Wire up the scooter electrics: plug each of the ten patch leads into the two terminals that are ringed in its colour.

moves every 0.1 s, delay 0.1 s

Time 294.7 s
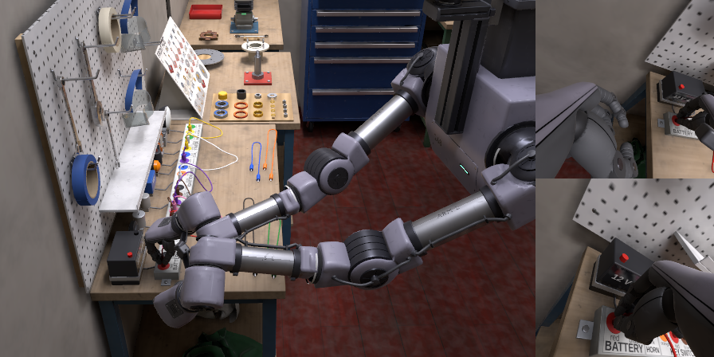C534 R427737507496599509407493536000t516540623i521553625m505557626r488543556l472541551e529679520 L447719461515558580585451520010t515471609i522436609m505457574r489460566l473462559e541681446

R502503501t502523489i499491495m500486492r500500502l500499502 L503505483484508508500
R500500501t500504497i500503499m500499496r500498506l501497505 L503506479481510510500
R500499500t499490501i501512501m500507499r500499507l500499506 L502506478479511510500
R500497500t499488501i501512501m500508499r500500507l501498506 L501506477478511510500
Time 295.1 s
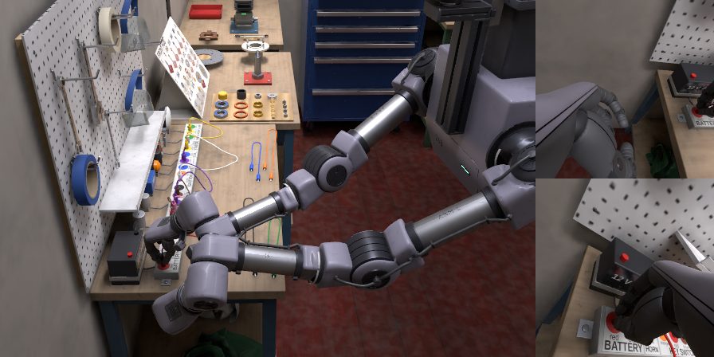C534 R428737507498600509407495536003t516539623i521555624m505559625r488541559l473538554e528677520 L448722454515575564592465519010t515471609i522436609m505457574r489460566l473462559e542682446

R499491500t499487502i501512501m500508500r500499505l500499504 L500507477477512511500
R500485500t500494501i500504500m500504500 L501508477477512511500
R501479500499499499500t500499500m500501500l500500501 L502508476477512510500
R502476500497498498500i500498500m500499500 L502507477478512509500
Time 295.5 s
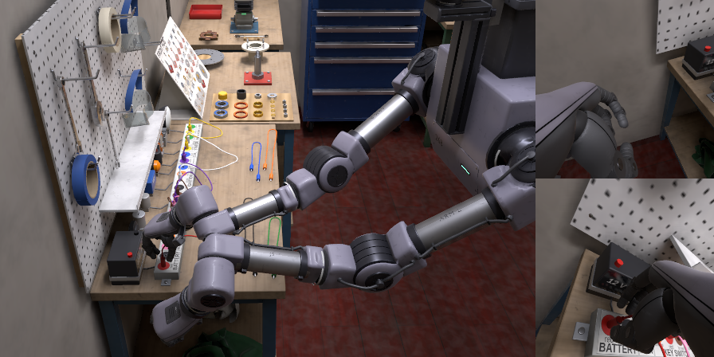C534 R427732507498600509407495536025t515527625i522567625m505567625r489540566l473537559e528678520 L448725443511593534598485511010t515471609i522436609m505457574r489460566l473462559e544685447

R503476499493496495500 L502507479479511508500
R505478497489493492500 L501506482482509507500
R506479494485488489500 L501505486486507505500
R508481489481484489500 L500503491491505503500
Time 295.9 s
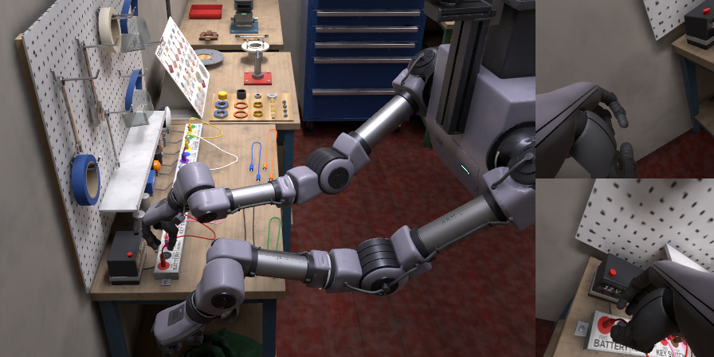C534 R429723506506600497404506529022t515528624i522565625m505566625r489540566l473537559e529679520 L448728433503600506600497499010t515471609i522436609m505457574r489460566l473462559e547689449

R508482485479481491500 L500502495
R509485482478480493500
R508486480478480496500
R507486479478479499500
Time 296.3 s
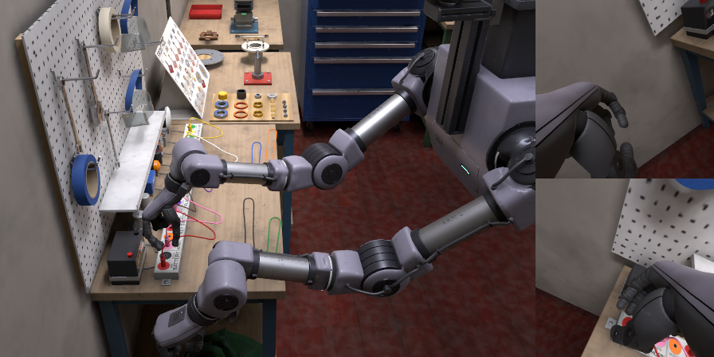C534 R434716499521594473402522498022t515528624i522565625m505566625r489540566l473537559e526679525 L448729431501600501600499496010t515471609i522436609m505457574r489460566l473462559e548690449

R507487480478479502500
R508488480477479505500
R508489481478480507500
R509490482478481509500
